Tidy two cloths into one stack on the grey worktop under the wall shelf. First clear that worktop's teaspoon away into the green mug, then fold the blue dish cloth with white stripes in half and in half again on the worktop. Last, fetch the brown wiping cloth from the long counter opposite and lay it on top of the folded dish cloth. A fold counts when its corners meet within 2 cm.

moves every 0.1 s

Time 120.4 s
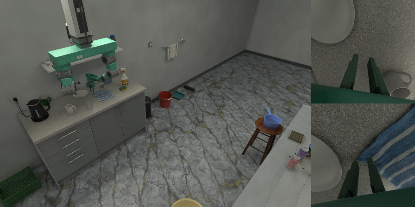C536 R278846796500600500599500512022e350761739 L242828752500600500553500415024e276747666

R496479493500517499500 L499502501499498499500e498503504
R496484492500518499500 L498500503499498500500e498499505
R495490492499518499503 L498501504499498500500e498499506
R495492492499518499500 L498501503499497499500e497499505
R494491493500518499500 L498500503e497500505
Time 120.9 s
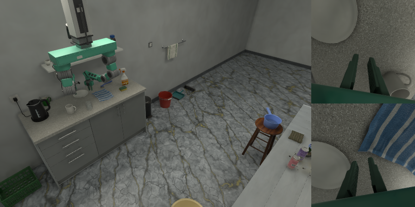C536 R275839792502600499598498480025e350760738 L241828753501600499557498418024e275747668

R495491492500518499500e498497499 L498501503499498500500
R495492492500518499500 L498502503499497500500
R496492492499518499500 L498500504500497499500
R495492491499518499500 L498500503500498499500
R495491491499518499500 L498501503499498499500
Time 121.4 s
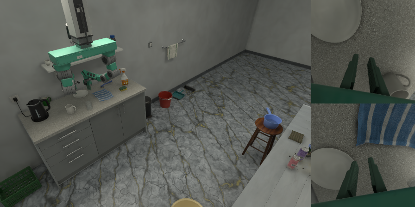C536 R273834788503600498586496449025e349759737 L239829755502600498560497420024e274747671

R495492492500517499500 L498501503499497500500
R495492493500517500500 L497500504499497500500
R495492492499516500500 L498501503499498499500
R496494493499513499500 L499501503500498499500
R497495496500509499500
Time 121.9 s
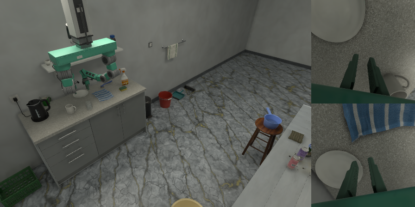C536 R270830784503600497567495426025e349759737 L238829757504600496564495423024e272746674

hold
hold
L499500500
hold
hold
hold
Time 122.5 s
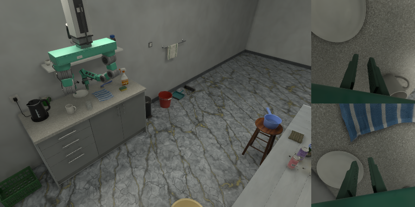C536 R270829783504600496564495423025e349759737 L238829757504600496564495423024e272746674

B500493498
B499481495
B498467492
B497455489
B496445487
